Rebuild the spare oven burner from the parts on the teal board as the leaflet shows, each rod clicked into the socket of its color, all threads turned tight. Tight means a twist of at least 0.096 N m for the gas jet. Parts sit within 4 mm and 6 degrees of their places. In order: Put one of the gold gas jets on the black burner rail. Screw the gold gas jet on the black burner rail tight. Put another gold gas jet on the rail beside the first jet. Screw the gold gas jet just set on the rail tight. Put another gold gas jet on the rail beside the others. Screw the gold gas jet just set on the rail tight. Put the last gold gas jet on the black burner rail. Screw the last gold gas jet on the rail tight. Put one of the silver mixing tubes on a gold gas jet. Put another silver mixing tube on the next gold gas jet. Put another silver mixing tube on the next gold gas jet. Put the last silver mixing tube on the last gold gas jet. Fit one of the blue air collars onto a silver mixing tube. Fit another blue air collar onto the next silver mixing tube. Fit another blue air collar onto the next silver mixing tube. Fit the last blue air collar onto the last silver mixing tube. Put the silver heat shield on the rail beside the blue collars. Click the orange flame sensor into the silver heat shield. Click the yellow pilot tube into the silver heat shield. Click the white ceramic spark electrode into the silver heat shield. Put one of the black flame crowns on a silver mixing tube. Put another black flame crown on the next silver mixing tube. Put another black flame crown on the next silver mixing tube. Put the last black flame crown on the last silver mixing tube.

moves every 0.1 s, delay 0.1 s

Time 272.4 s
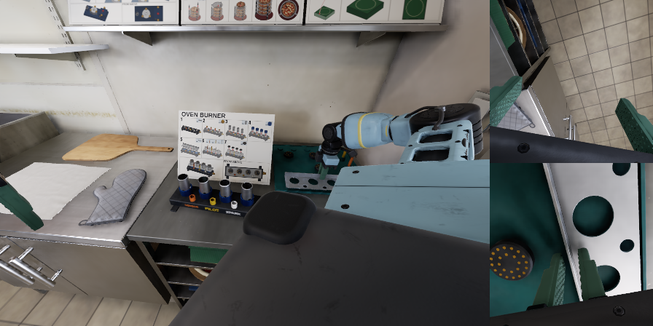C536 R587630398499600499491499400017e605543331 L424555272500600500442500418110e408505197 E445536

hold
R500500500500500500500
hold
hold
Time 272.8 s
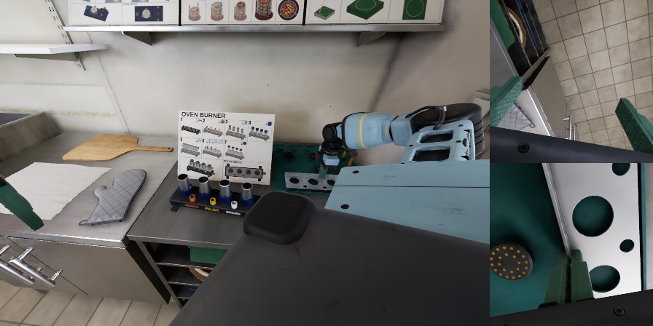C536 R587630398499600500491500400002e605543330 L424555272500600500442500418110e408505197 E445536

hold
R498489499
R496477497e507497492
R489468491
R480463485500501500500
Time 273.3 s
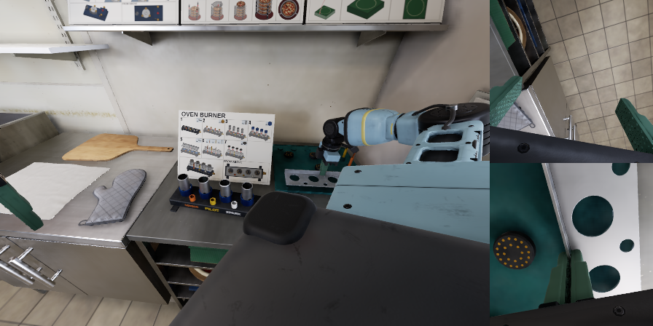C536 R585621396499600500491500400002e608541327 L424554272500600500442500418110e408505197 E445536

R469464479
R458468475499501500500
R450474475499502501500
R446479478499502501500
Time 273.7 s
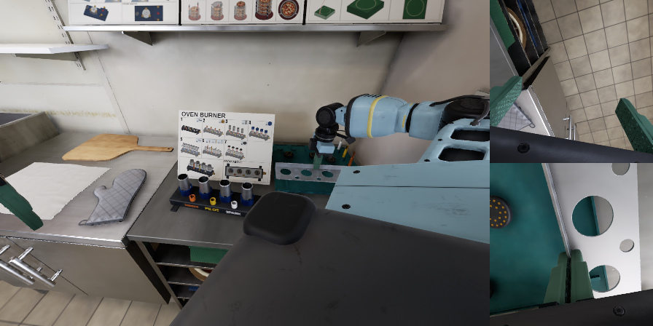C536 R568607386500600501489501401002e610536323 L424554272500600500442500418110e408504197 E445536

R443484481499502500500e489507515
R440487485e484513522
R439490489499501501500e479516526
R438491491499502501500
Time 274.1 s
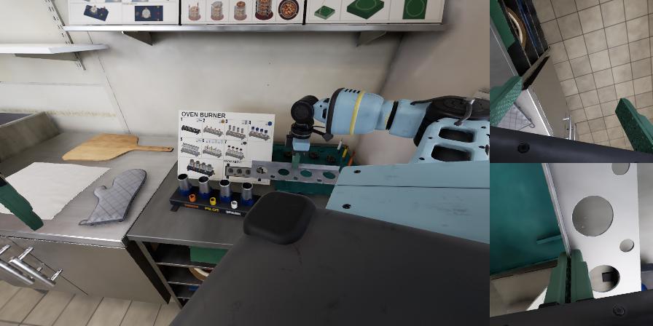C536 R542601380500600501486501401002e603541332 L424554272500600501442500418110e408504197 E445536

R438493493500502500500
R438493495500502500500
R439494497
R438494497500501501500
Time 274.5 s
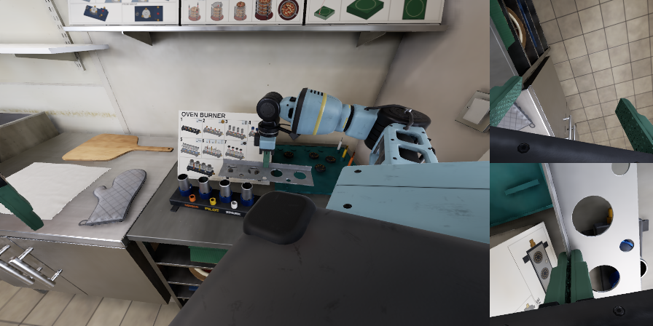C536 R515598378500600500483500401002e585551346 L424555272500600500442500418110e408505197 E445536

R438495496500502501500
R440496495
R446499495500501500500
R453503494e457509508
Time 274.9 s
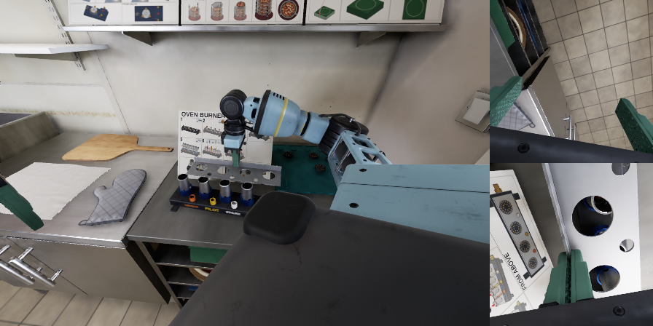C536 R490596376500600500481500402002e562559354 L424555272500600500442500418110e408505197 E445536

R463509494e466505505
R473513495
R485514497500501501500
R494513499
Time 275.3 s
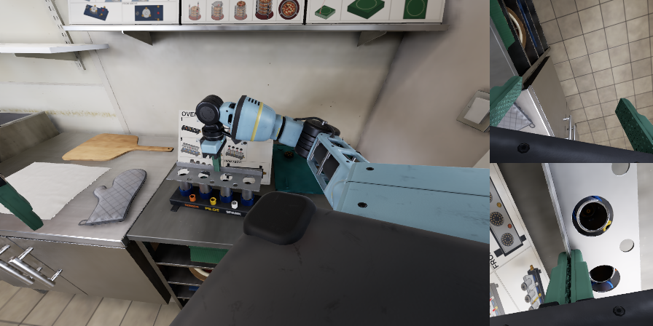C536 R477601374499600500480500402002e551562356 L424554272500600500442500418110e408504197 E445536

R499508499500500500500
hold
hold
hold
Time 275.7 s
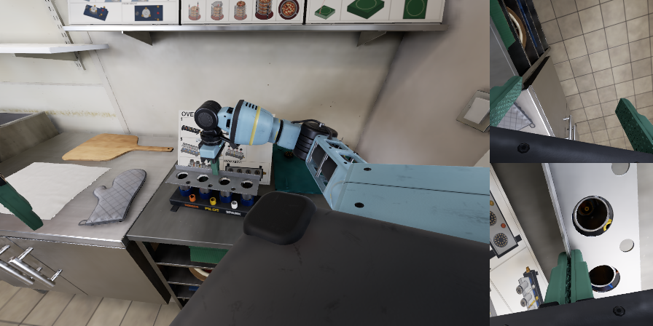C536 R477603374500600501480501402002e551563356 L424554272500600500442500418110e408504197 E445536

R501500500
R501501501
R500503501
R500504500
R500505499
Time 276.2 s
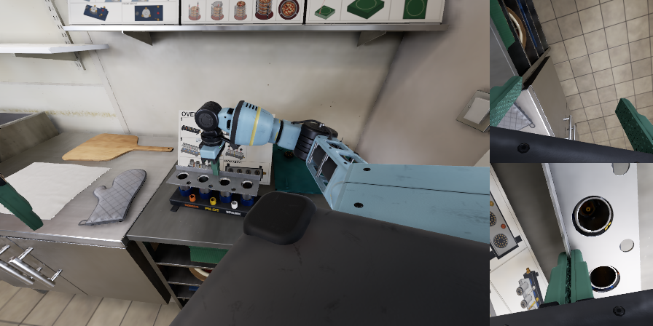C536 R477604374500600500480500402002e551563355 L424554272500600500442500418110e408504197 E445536

R500505500
R500504500
hold
hold
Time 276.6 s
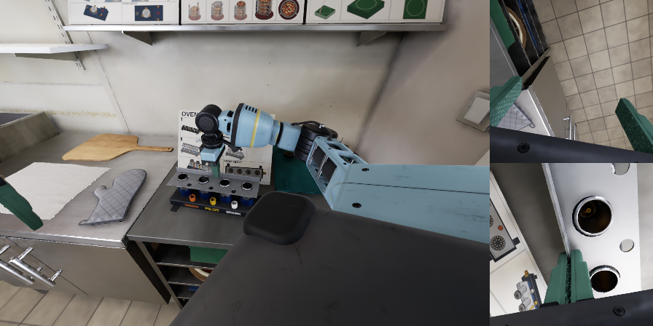C536 R477606374500600501480500402002e551564355 L424554272500600500442500418110e408504197 E445536

hold
R500513500
R500525500
R501524500
R500516500
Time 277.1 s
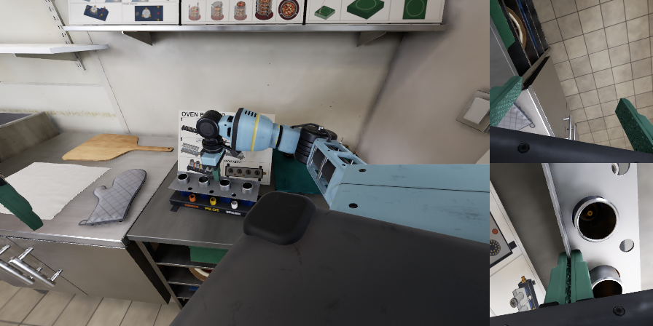C536 R477613374500600500480500402002e552566355 L424554272500600500442500418110e408505197 E445536

R500509500
R500505500
R500502500
hold
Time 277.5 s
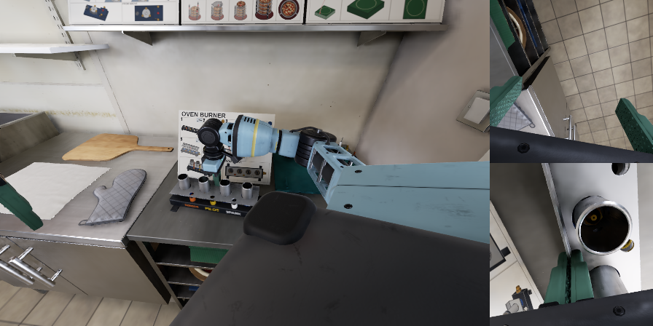C536 R477617374499600500480500402002e552567355 L424554272500600501442500418110e408504197 E445536

hold
R500501500500500500513
hold
hold
hold
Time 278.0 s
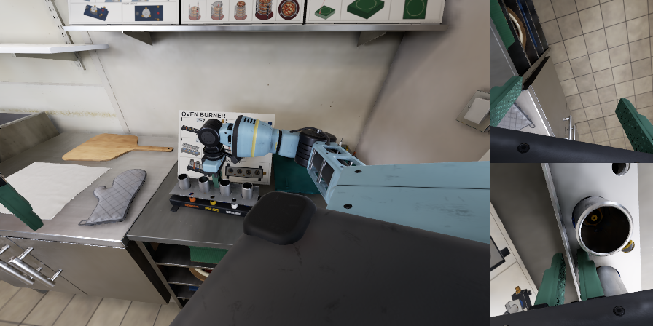C536 R477617374499600500480500402015e552567355 L424554272500600500442500418110e408505197 E445536

R500494500
R500484500
R502471501
R506462501500498500500
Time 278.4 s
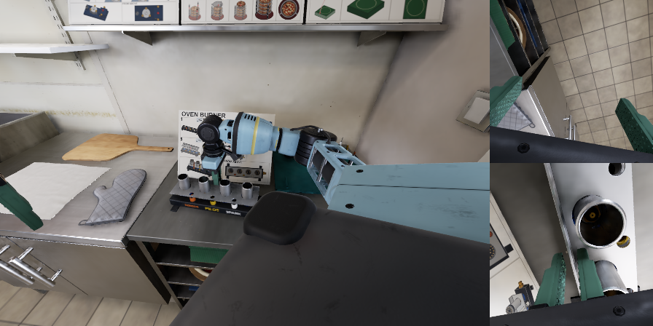C536 R477611374499600501480500402015e552565355 L424554272500600500442500418110e408504197 E445536

R515462504500496499500
R528469508500493498500
R541479511499491497503
R552489514499489497500
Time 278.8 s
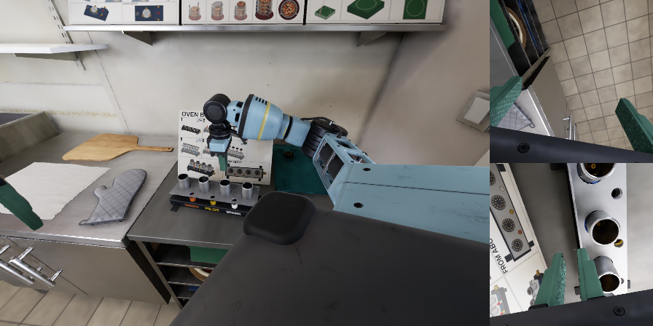C536 R489597377502600501490501401018e560560355 L424554272500600501442500418110e408505197 E445536

R559496516500487497500
R561499517500485496500
R561499517500484496503
R561499517500484496500
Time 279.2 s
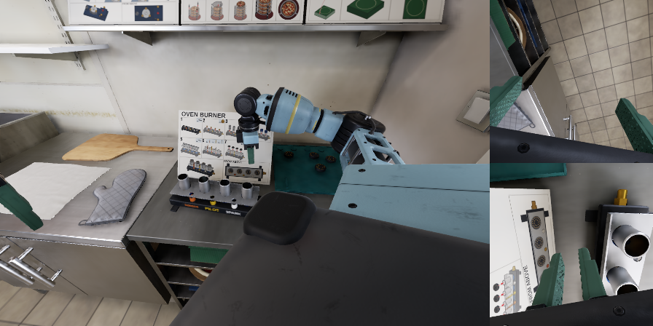C536 R515596384507600502512501401021e580553349 L424554272500600501442500418110e408505197 E445536

R561499517501483496500
R561499518501483496500
R561499518501483496503
R561499518502482496500e528485478
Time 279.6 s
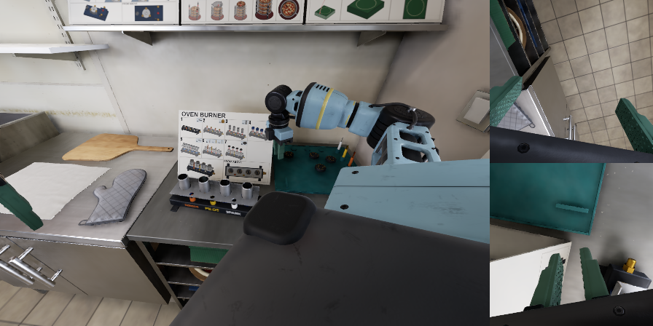C536 R542596392512599505537500407024e595545340 L424554272500600501442500418110e408505197 E445536

R560499518502482496500e526487477
R560499518502482496500e523488478
R560499518503482496500e520489479
R560499518503483497500
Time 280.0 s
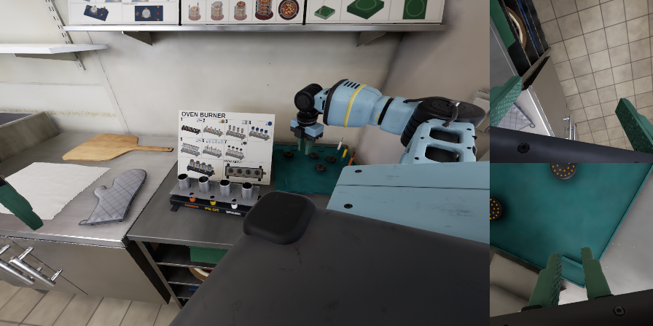C536 R568596400515598512560501420024e605540330 L424554272500600501442500418110e408504197 E445536

R560499518503483497500
R561498518503483497500
R560499518503484497500
R559500518503485497500
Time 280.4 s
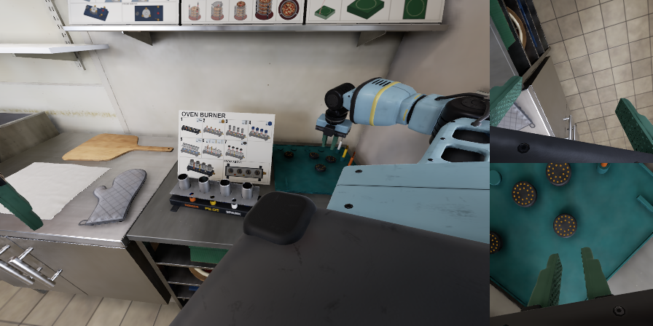C536 R595596407515597520578501438024e610537324 L424554272500600501442500418110e408504197 E445536

R559503518503486498500
R558507518503487498500e502511500
R551513515503490498500
R539520512502493499500
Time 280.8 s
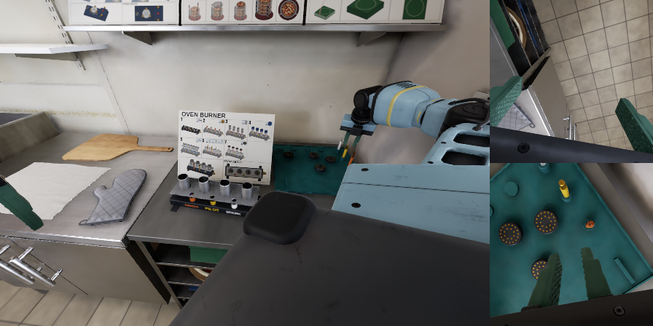C536 R620599415513596526589501453024e611541324 L424554272500600501442500418110e408505197 E445536

R525525508501495499500
R510528505
R502527502
R499520500
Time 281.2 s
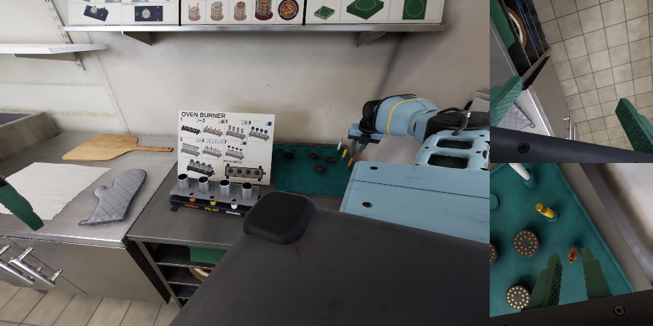C536 R627611417512595528591501458024e609545327 L424555272500600501442500418110e408505197 E445536

R499512500
R499505500
hold
hold
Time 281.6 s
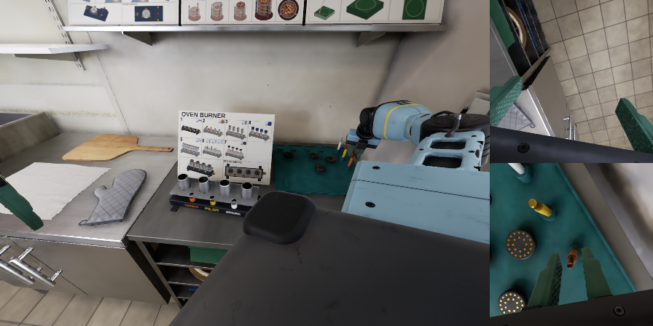C536 R626614417512595528590501457024e609546327 L424555272500600501442500418110e408505197 E445536

hold
R499509500
R499517500
R499517501
R500512500
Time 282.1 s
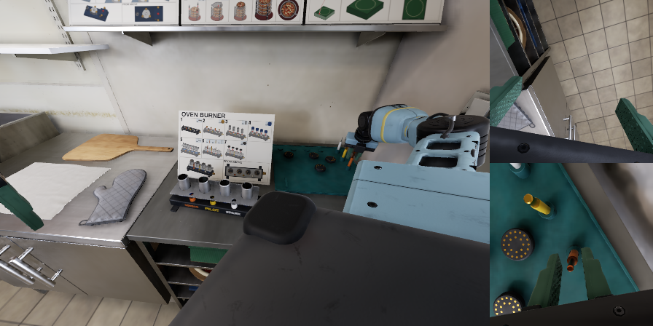C536 R626619417512595528590501457024e608548328 L424555272500600500442500418110e408505197 E445536

R500508499
R500504500
hold
R500501500
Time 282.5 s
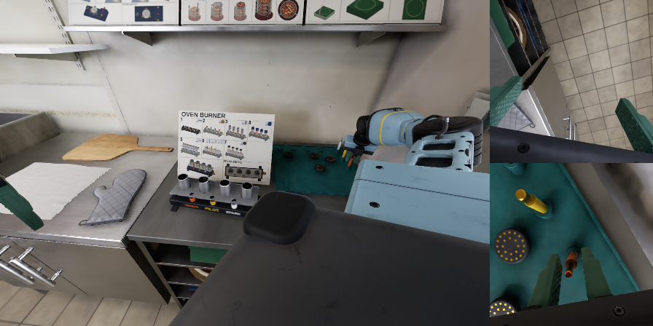C536 R626622417512595528590501457024e607548329 L424555272500600501442500418110e408505197 E445536

R500501500500500500476
R500500500
hold
hold
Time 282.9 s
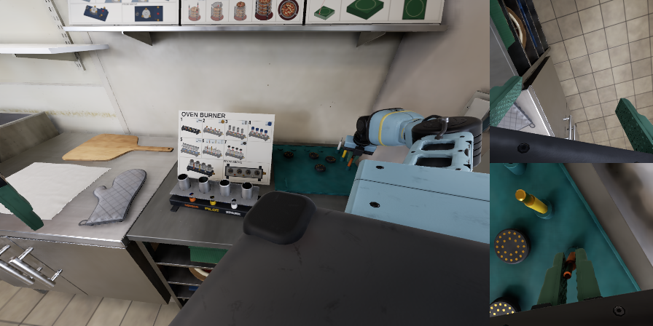C536 R626622417512595528590501457011e607548329 L424555272500600500442500418110e408505197 E445536

hold
hold
R500488500
R499475499
R492466497
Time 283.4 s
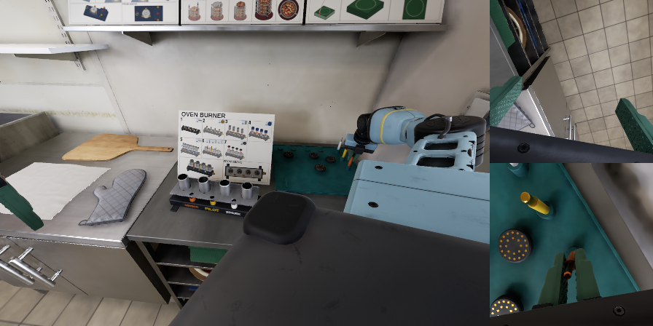C536 R626616417512595528590501457010e608546327 L424555272500600500442500418110e408505197 E445536

R483462494
R468463490500499500500
R454468486500498501500
R445476483500498501500
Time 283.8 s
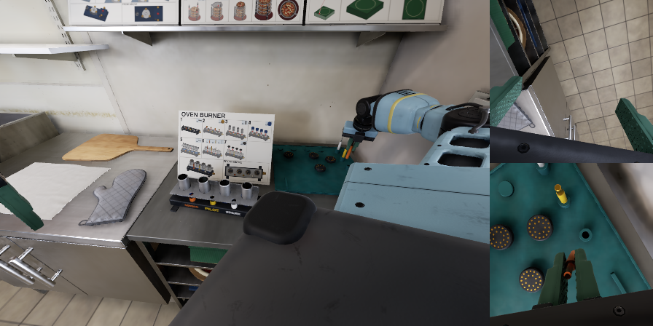C536 R613601413512595529591501459010e613539321 L424555272500600500442500418110e408505197 E445536

R441484481500498501500e504493492
R438490481499498500500e501497497
R438493481499497500500
R437495481499497501500
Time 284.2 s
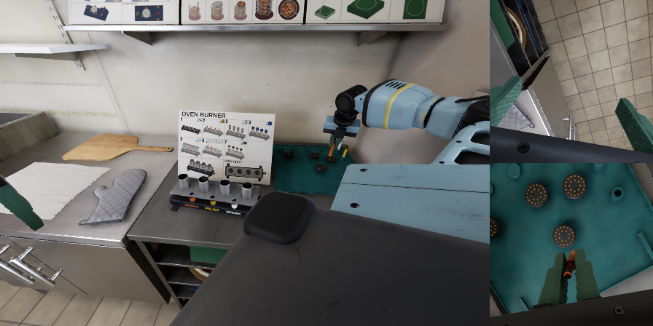C536 R587594405512595529592500462010e613536319 L424554272500600501442500418110e408504197 E445536

R438497480499498501500
R437497480500497501500
R438498481500497500500e487509519
R438498481499497500500
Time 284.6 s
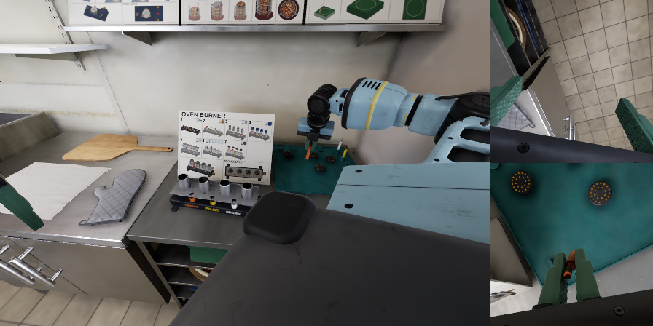C536 R560593396510595530594501465010e609537325 L424555272500600500442500418110e408505197 E445536

R438497481499497501500
R438497480500497500500
R438497480500497500500
R439497481500497500500
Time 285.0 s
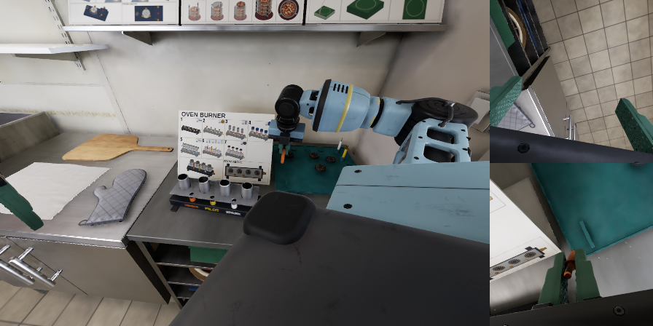C536 R533591387509595530595501470010e597544338 L424554272500600500442500418110e408505197 E445536

R439497481500497500500
R439497481500498500500
R438497481500498500500
R438497481500497500500e443519521
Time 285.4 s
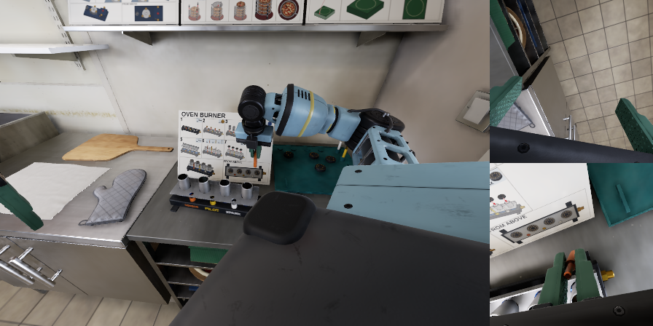C536 R506589379508595531596501473010e576555351 L424554272500600500442500418110e408505197 E445536

R438497480500497501500
R439496480500498501500e441505512
R439498480500498500500e441494508
R440499481500497500500e444484503
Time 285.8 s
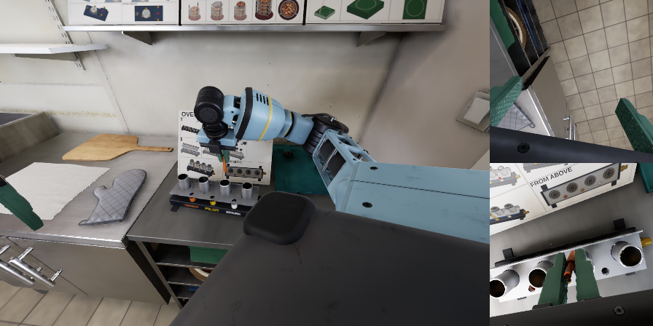C536 R479588370507595531597501476010e550557356 L424554272500600500442500418110e408505197 E445536

R442503482e449478499
R451514484500498501500e457485497
R462525488e467501496
R477530493e481510496
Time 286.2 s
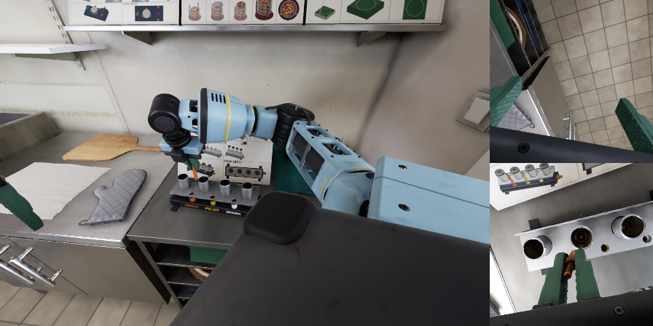C536 R458593364506595531598501479010e530551355 L424554272500600500442500418110e408505197 E445536

R490531497
R497525499
R500519500
R500508500
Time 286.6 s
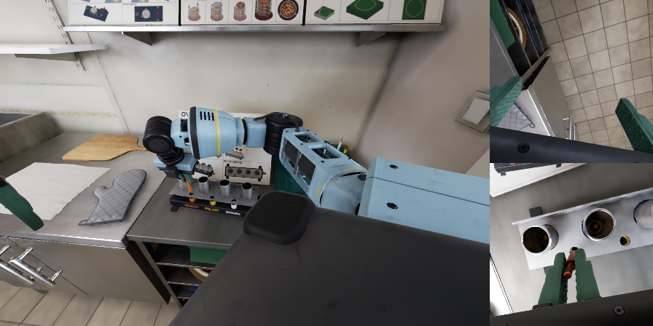C536 R454604363505595531598501479010e528556355 L424555272500600500442500418110e408505197 E445536

hold
R501500500
hold
hold
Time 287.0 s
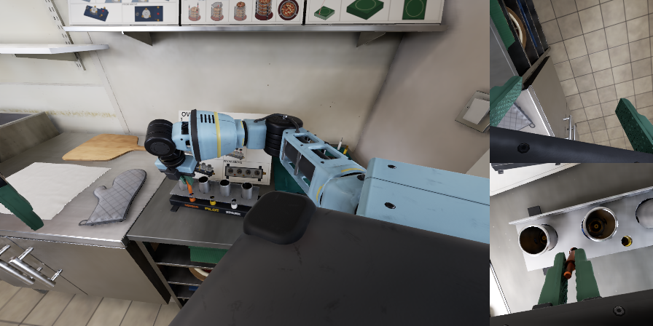C536 R454605363505595531598501479010e528557355 L424555272500600500442500418110e408505197 E445536

hold
R500501500
R500503500
R500504501
R500505501
R500506500
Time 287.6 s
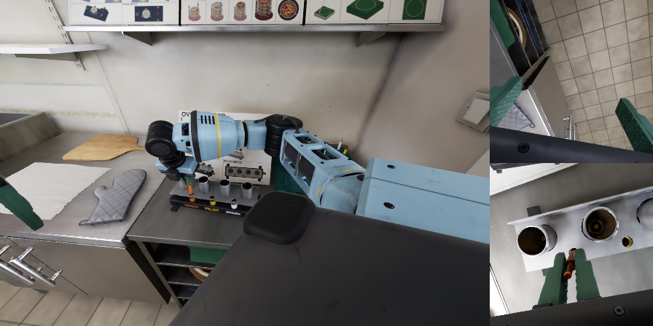C536 R454606363505595531598501479010e528557355 L424555272500600500442500418110e408505197 E445536

R500506499
R500505500
R500505500
R500506500
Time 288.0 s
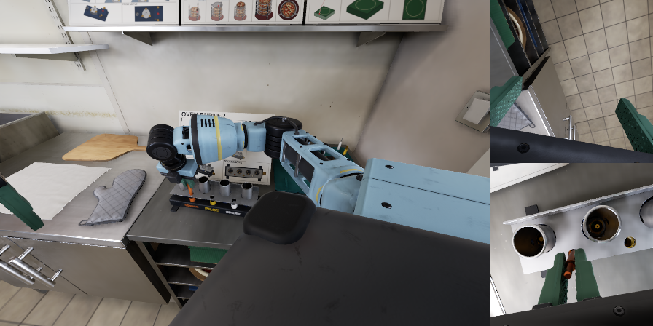C536 R454609363505595531598501479010e528559355 L424555272500600500442500418110e408505197 E445536

R500506500
R500506500
R500505500
R500505500
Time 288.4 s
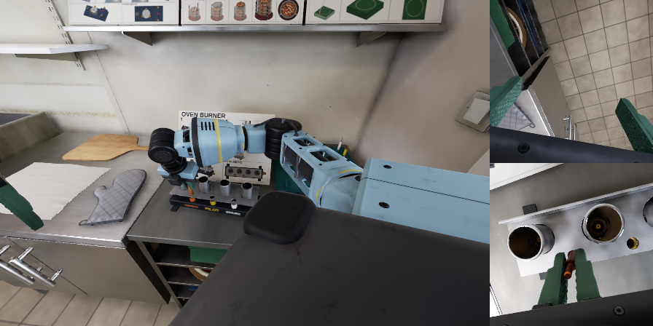C536 R454611363505595531598501479010e528560354 L424555272500600500442500418110e408505197 E445536

R500505500
R500505500
R500504500
R500504500
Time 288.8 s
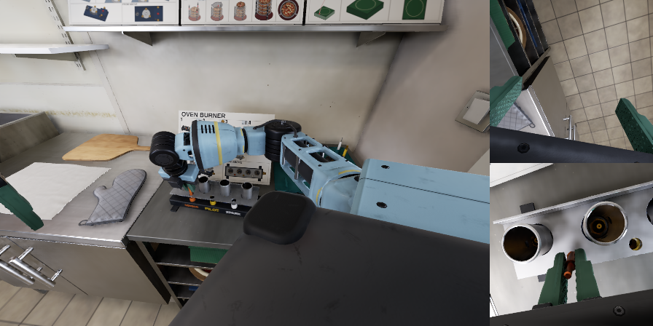C536 R454613363505595531598501479010e528561354 L424555272500600500442500418110e408505197 E445536

R500503500
R500504500
R500506500
R500507500
R500508500
R500509500
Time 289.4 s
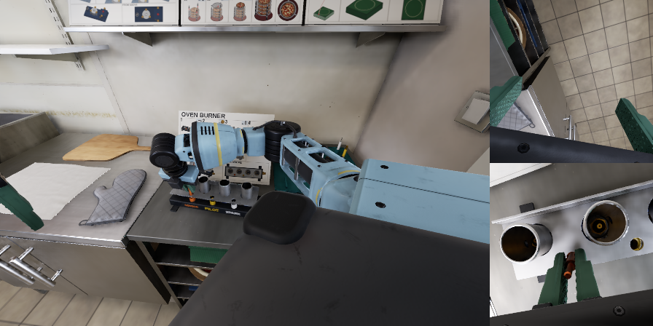C536 R454614364505595531598502479010e527561355 L424555272500600501442500418110e407505197 E445536

R500510500
R500511500
R499500501
hold
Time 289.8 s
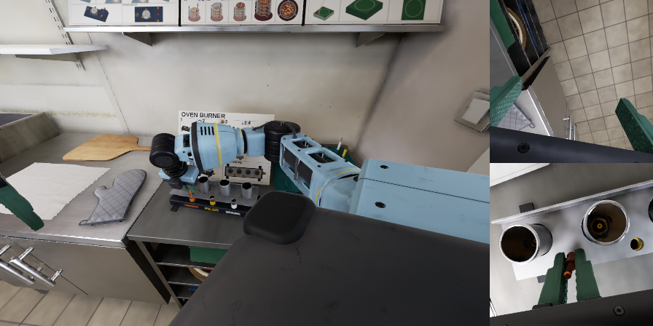C536 R454614363506595531598501479010e527561354 L424555272500600500442500418110e407505197 E445536

hold
L500500500
hold
hold
R500499500
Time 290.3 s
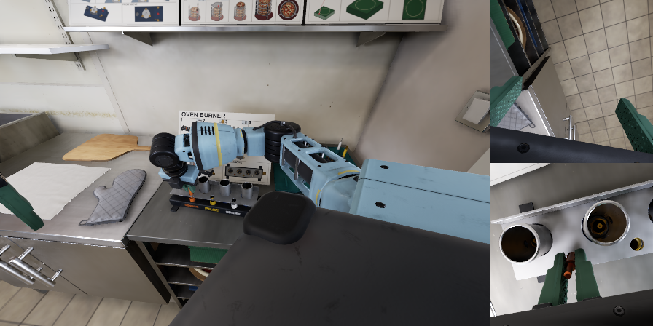C536 R454614363505595531598501479010e528561354 L424555272500600501442500418110e408505197 E445536

R500498500
hold
hold
hold
R500500500
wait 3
L500500500
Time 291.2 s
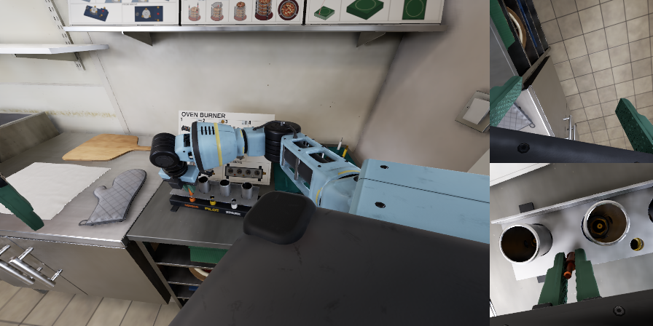C536 R454614363505595531598501479010e528561354 L424555272500600500442500418110e408505197 E445536

hold
hold
hold
R500500500500500500511
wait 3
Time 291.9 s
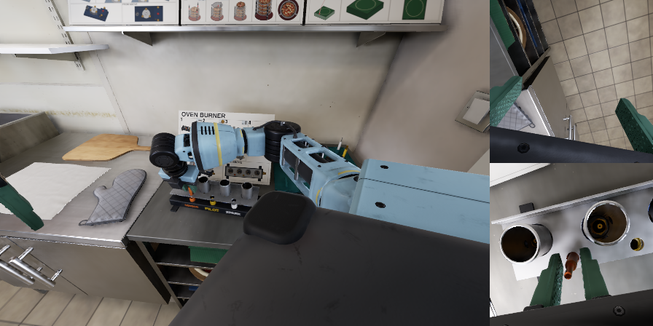C536 R454614363505595531598501479021e528561354 L424555272500600501442500418110e408505197 E445536

R500498500
R500487500
R500476500
R500469500
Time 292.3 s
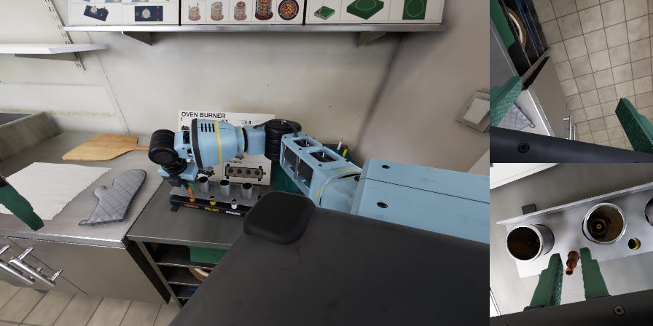C536 R454608363505595531598501479021e528559354 L424555272500600500442500418110e408505197 E445536

R500469500
R500474500
R500482500
R500490500
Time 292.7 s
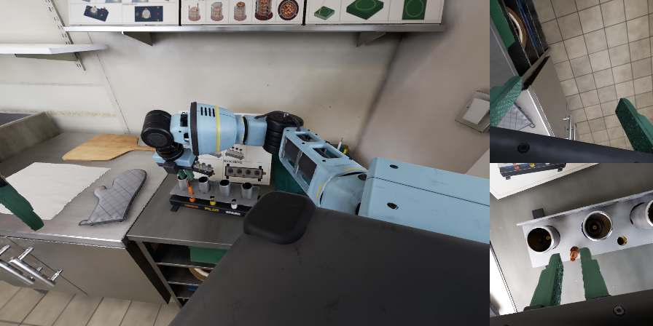C536 R454597363505595531598501479021e527555355 L424555272500600500442500418110e408505197 E445536

hold
hold
hold
B502496500
B506488500
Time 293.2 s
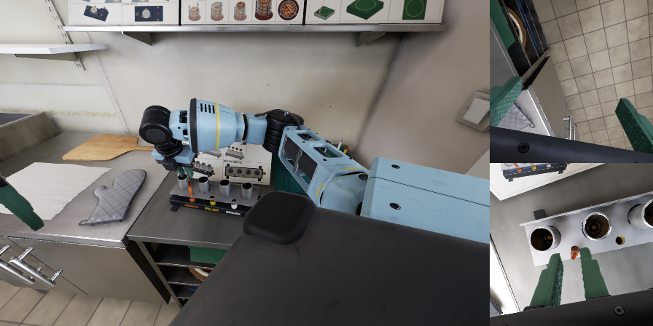C536 R454596363505595531598501479021e527554355 L424555272500600501442500418110e408505197 E445536

R500501502 B510481499
B514475499
B516470499
B517468499
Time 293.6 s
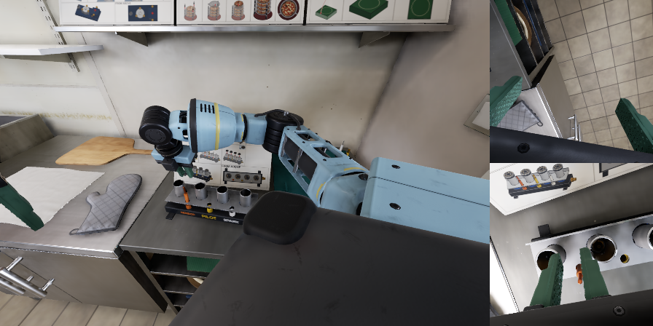C536 R454596363505595531598501479021e527554355 L424555272500600501442500418110e408505197 E445536

B517468499
B516470500
B514474500
B511479499
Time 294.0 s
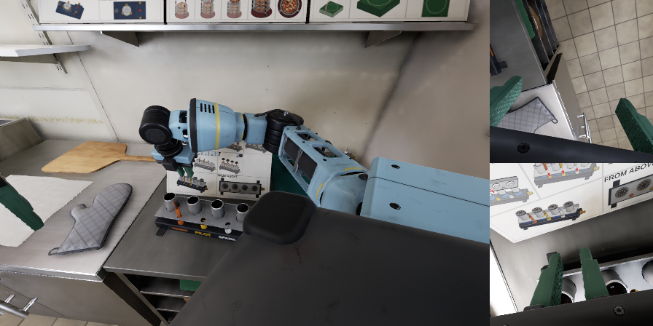C536 R454597363505595531598501479021e527554354 L424555272500600500442500418110e408505196 E445536

B508485499
B504492500
hold
hold
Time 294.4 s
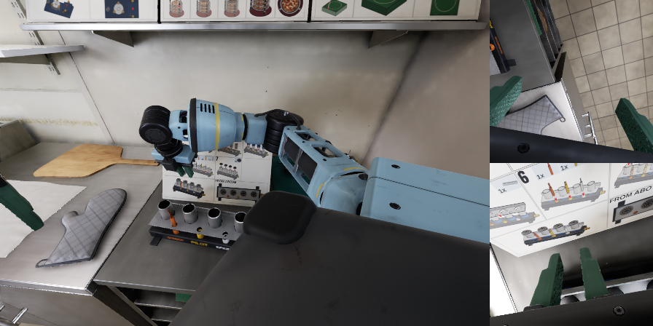C536 R454597363505595531598501479021e527554354 L424555272500600500442500418110e408505196 E445536

hold
hold
hold
R505490501
